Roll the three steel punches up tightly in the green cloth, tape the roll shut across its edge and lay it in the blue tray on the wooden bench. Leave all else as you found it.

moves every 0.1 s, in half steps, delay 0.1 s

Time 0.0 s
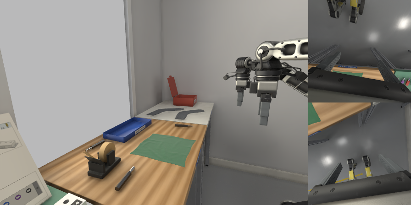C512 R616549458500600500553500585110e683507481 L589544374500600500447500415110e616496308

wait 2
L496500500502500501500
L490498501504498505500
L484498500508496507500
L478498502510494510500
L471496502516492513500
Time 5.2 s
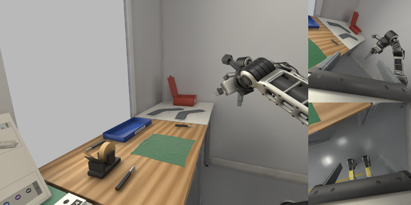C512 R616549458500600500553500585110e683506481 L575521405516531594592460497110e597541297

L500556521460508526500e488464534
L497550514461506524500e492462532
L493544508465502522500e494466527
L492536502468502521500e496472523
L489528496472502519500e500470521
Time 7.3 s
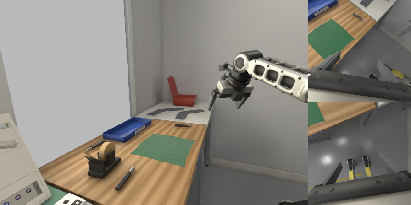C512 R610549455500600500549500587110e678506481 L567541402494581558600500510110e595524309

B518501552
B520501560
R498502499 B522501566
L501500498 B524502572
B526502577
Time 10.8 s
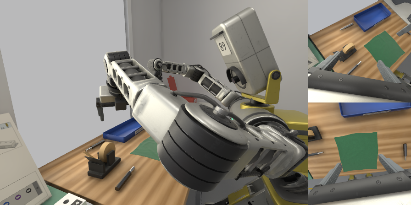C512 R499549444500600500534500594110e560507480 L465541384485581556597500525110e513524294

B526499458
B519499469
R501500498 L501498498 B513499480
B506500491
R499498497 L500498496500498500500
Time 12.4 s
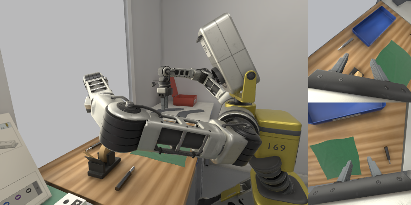C512 R512558472499600500539500592045e578512502 L443554414493582557599499513065e483528323

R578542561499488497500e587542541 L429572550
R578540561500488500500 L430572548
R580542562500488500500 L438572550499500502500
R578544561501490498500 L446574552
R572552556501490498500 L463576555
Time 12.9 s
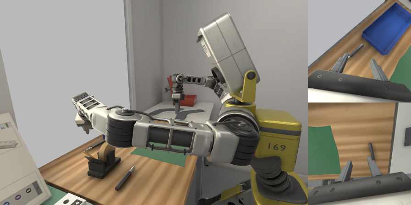C512 R536570490499600500527501596045e601525513 L424575429494582558599499512065e478537344

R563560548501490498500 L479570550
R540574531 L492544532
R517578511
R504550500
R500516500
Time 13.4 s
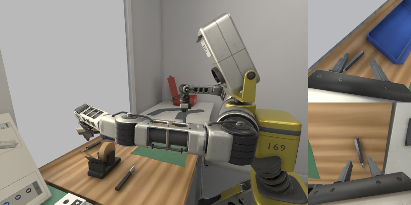C512 R547588499500600500522500598045e617539515 L420587437493581558599500512065e479545359

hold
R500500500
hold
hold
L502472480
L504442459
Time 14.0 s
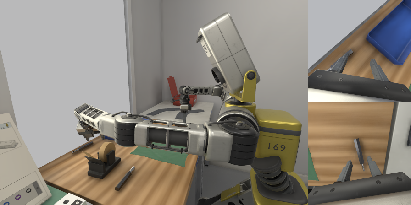C512 R547589499500600500522500598045e617539515 L420587437493581558599500512065e479545359

L506428448
L506436455
L503460474
hold
L502500501
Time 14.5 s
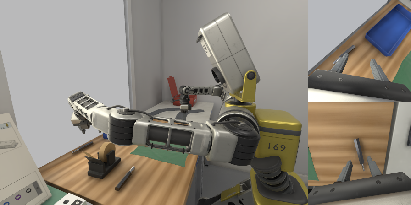C512 R547589499500600500522500598045e617539515 L421572427493581558599500512065e478537347

hold
hold
hold
L477528505504488502503
L456556510506474501507
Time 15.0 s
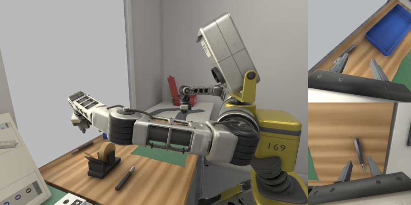C512 R547589499500600500522500598045e617539515 L420572427492581558599500513065e478537347

L448570512508468502500
R499504502500500500494 L449564513508468502500
R490518506 L456560514507472504500
R483536511500500500497e487496502 L463556518505478503500
R486542508e492500502 L473548520
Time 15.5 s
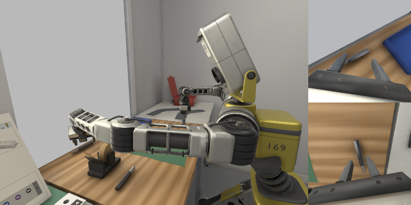C512 R546590499500600500522500598039e616539515 L409588430476577559593500537072e477546352

R495538504e493502501 L484538521502496501497
R499524502 L493522512
L498508504
hold
R500504500500500500464 L500504500498500499460
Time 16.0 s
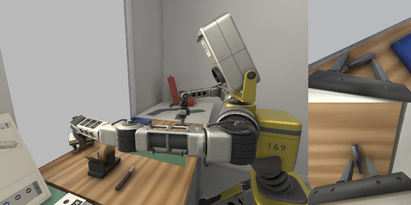C512 R544597501500600500522500598036e615539515 L405596434473576559591500542069e479551360

L500504500498500499460
R500504500 L500504500498500499460
hold
L500506500500500500500
hold
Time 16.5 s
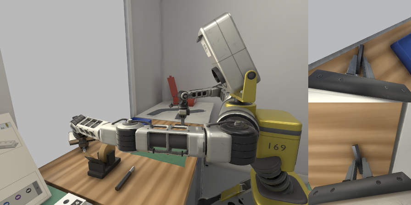C512 R544597501500600500522500598016e615539515 L405596434473576558591500542017e479551361

hold
L500504500
R500498500 L500500500
R500488500e500486500 L500490500e501482503
R500472500e500470500 L500474500e502468505
R500460500e500458500 L499456502e501458503
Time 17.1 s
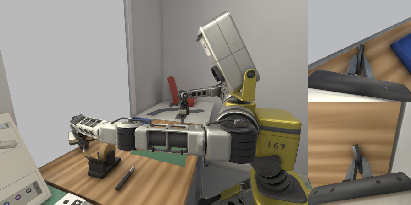C512 R544597501500600500522500598016e615538515 L405595434473577558591500542017e479550361

R500452500e500458500 L500452500e500454500
R500444500e500454500 L500444500e499450497
R500446500e500452500 L501444498e499450497
R500450500e500452500 L501450498e500452500
R500452500e500454500 L500452500e500452500
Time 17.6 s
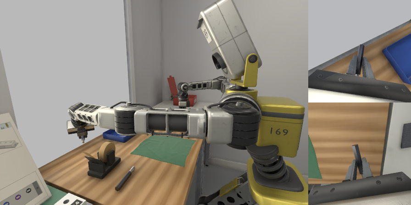C512 R544582501500600500522500598016e615526515 L405581434473577558591500542017e479537361

R500454500e500454500 L500452500e500454500
R500456500e500454500 L500454500e500454500
R500456500e500456500 L500456500e500456500
R500456500e500458500 L500456500e500458500
R501456498e500458500 L500456500e500458500
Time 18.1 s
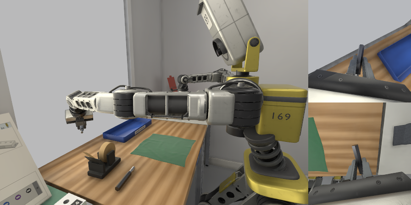C512 R544570501500600500522500598016e615514515 L405568434473576558591500542017e479525361

R500458500e500458500 L500458500e500458500
R500458500e500458500 L500458500e500458500
R500458500e500458500 L501458498e500458500
R500458500e500456500 L501458498e500458500
R500454500e500454500 L500456500e500456500
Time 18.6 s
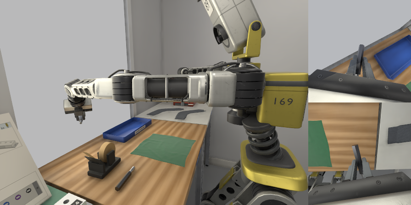C512 R544559501500600500522500598016e615503515 L405557434473577558591500542017e479513361

R500454500e500456500 L500454500e500454500
R501460498e500458500 L500460500e500458500
R503472499e500462500 L501472498e500466500
R500484500e500476500 L500484500e501480503
hold
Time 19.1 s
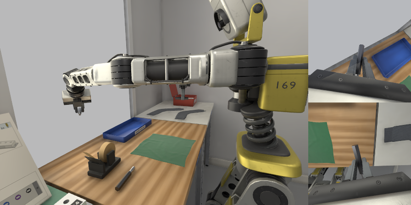C512 R545549501500600500522500598016e615491515 L405547434473577558591500542017e479502361

hold
hold
hold
hold
L541514500500520500500
L584532501500540500500
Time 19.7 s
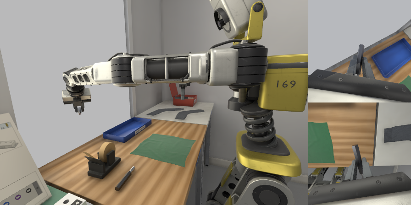C512 R544549501500600500522500598016e615490515 L405547434473577558591500542017e479501361

R501498498 L602540497500540500500
L604538498501530498500
L605540501501524498500
L603540500500520500500
L603540500500518500500
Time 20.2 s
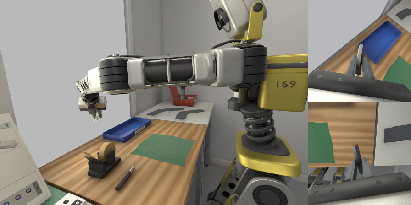C512 R544549501500600500522500598016e615490515 L429557434491577564599500514017e477504342

L602540497501518498500
L601540499501518498500e503500474
L601540499500518500500e502500483
L601538499500518500500
L600540496500518500500
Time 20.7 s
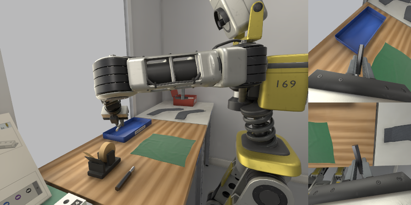C512 R544549501500600500522500598016e615490515 L454567433500576565600500499017e478505333

L599542498500518500500
L601538499500518500500
L601538499498520499500
L601540499499524497500e498514515
L600544500501532498500e498518524
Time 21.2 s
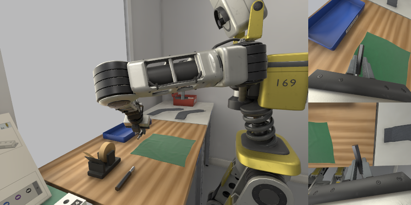C512 R544549501500600500522500598016e615490515 L484579433512577563598501481017e478508332

R499500497500502500500 L597544503500540500500e501530532
R495506484500524500500 L573540508500532500500e502532533
R490518465500548500500 L544536515
R487524454500558500500 L522532521
R485526448498560499500 L514530524500500500510
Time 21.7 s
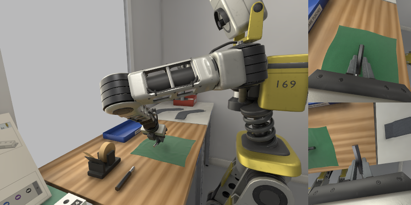C512 R543551497500600500538500592016e613490516 L505590435528576558590500456017e479515340

R482532433497556501500 L507520516500500500507
R476542418500552500500e429480500 L501506503
R473546408500548500500 L491482484
R472544407500546500500 L482462467499500502508
R473544408499544502500 L473458449490500506500
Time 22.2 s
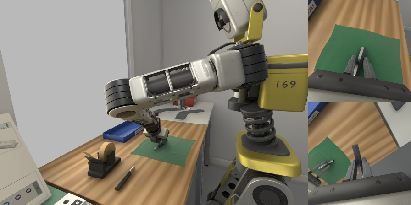C512 R538561478501600500578499563016e596486516 L506593437528576558590500456024e479517342

R473546408499544502500 L468466434478498511507
R473546408499544502500 L457478421471496511500
R472546409500546500500e395520458 L451488411471498511505e503450458
R472546409500548500500e398526448 L449494406474498511500
R472546409499550502500e407532444 L450492408478498511500
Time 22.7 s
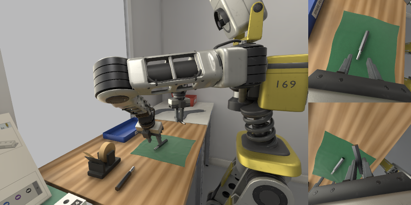C512 R531574453501600500596499527016e567490508 L496586418520588543591500458043e478505330

R475542418499554502500 L450492408479498509500
R479536427499558502500 L450492408479498509500
R483532443500562500500 L450492408479498509500
R486530458500560500500 L450490408479498509503
R492534473500542500500 L448492408474498511500
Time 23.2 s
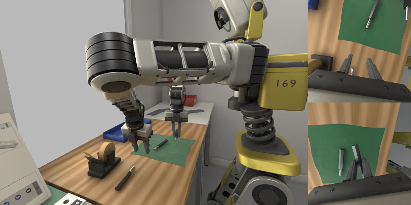C512 R525584434500600500598500482016e548500494 L484584396512595528592500460043e482498315

R495540484500522500500 L450496408468498512500
R498542492 L460520428470498513500e504508493
R499542497500502500510e494524490 L473546453476498510500
R500526500500500500508e497510496 L489540478485498506500
R499506502e500500500 L497514494
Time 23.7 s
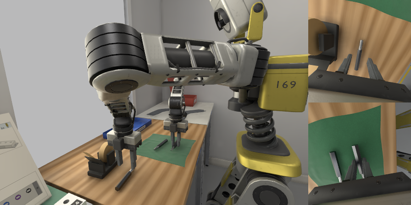C512 R523595428501600500590499456027e544509489 L471587373501600502592500462046e485498310

R502478501e502482505
R503452504500500500497
R510442519497500501500
R523450538496500503500
R533468560495500504500
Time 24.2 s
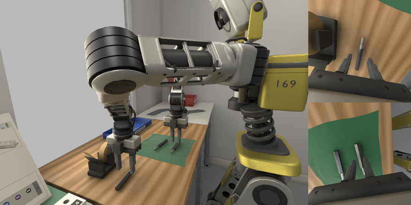C512 R523590429500600500590500456021e546503492 L471589372500600500593500462046e484498311

R541484575495500502497 L500500500
R546490582496500500500
R548492583497500501500
R546492582496500503500
R547492581e611486543
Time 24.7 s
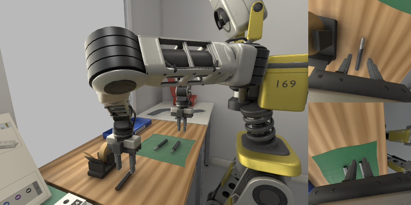C512 R535583449498600495590500456018e568498509 L471589372500600500593500462046e484498311

R547490581497500501500e620492534
R547490581497500501500e629510523
R546492582495500502500
R543492579494500503500
R528494552e585514494
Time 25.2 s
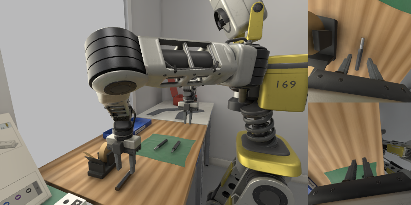C512 R546581469496600492590500456018e602498517 L471589372500600500593500462046e484498311

R512498520498500499500
hold
hold
hold
L498516492500496500493
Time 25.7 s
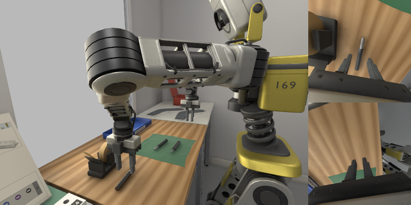C512 R551580478495599488590500456018e613500516 L471589372500600500593500462046e484498311

L494534485500492500490
L495540488
L497534496
L500520500
hold
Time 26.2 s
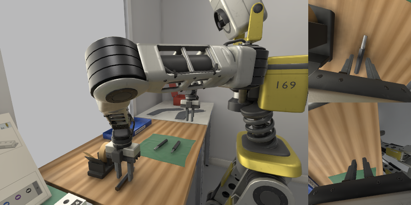C512 R551580478495599489590500456018e613500516 L470596370500600500594500466036e484502311

hold
L500500500500498500464
hold
hold
hold
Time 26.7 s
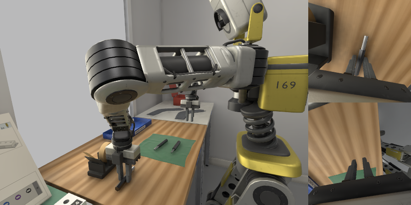C512 R551580478495599489590500456018e613500516 L470597370500600500594500466017e484502312

hold
hold
L504470505
L510444515500502500500
L528448541500504500500
L550470566500506500500
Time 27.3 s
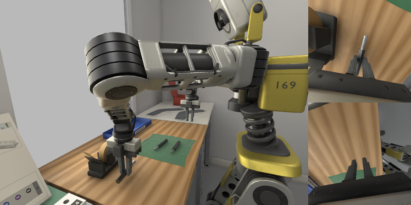C512 R551580478495599489590500456018e613500516 L472590372500600500594500466017e485500311

L559486583500506500500
L563496585
L562498587501504498500
L563498585
L561496584502502501500
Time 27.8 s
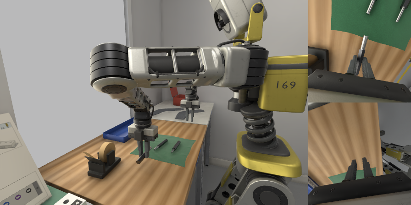C512 R551580478495599489590500456018e613500516 L488587394500600500592500461017e479500328

L561498584502502501500
L562496587500504500500e501508598
Re501500498 L563496585500504500500e509508603
R500502500 L563498585500504500500e515510597
L559502580501506498500e520514589
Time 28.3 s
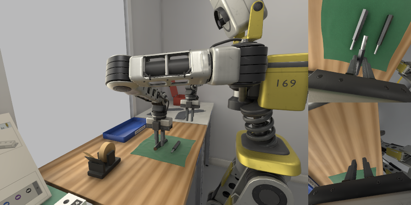C512 R551580478495599489590500456018e613499516 L505587417500600500591500459017e478503354

L542516560
L525536534502502501500
L511542513
L503540504500502500510
L500526500500500500507
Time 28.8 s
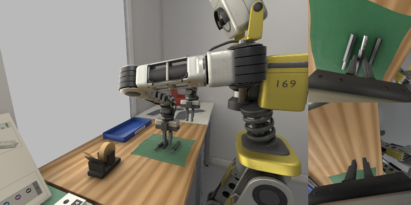C512 R551580478495599489590500456018e613500516 L513594428500600500590500457017e482509370

L500510500500500500500
hold
L500496500500500500507
L503476506
L505460512500500500540
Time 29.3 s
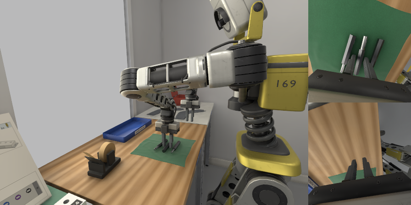C512 R551580478495599489590500456018e613500516 L513595429500600500590500457031e483511370

L504470509500500500540
L501488503500500500540
L500498500500500500538
hold
hold
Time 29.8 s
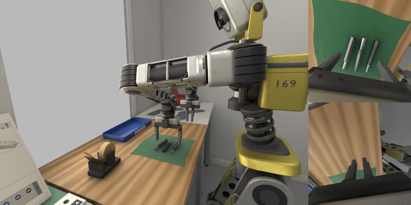C512 R551580478495599489590500456018e613500516 L514590430500600500590500456109e483508371

L500504500
L500522500
L500536500
L500528500
hold
hold
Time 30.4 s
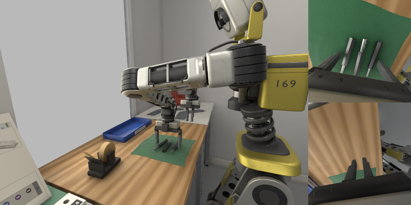C512 R551580478495599489590500456018e613500516 L514595430500600500590500457109e483511372

L500500500500500500477
hold
hold
hold
L500500500500500500477
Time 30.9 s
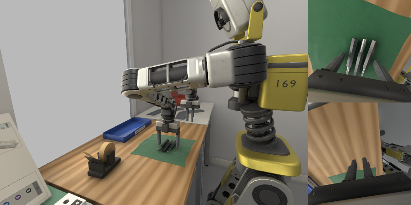C512 R551580478495599489590500456018e613500516 L514596430500600500590500456086e483511372

hold
L500502500
hold
hold
L500500500500500500489
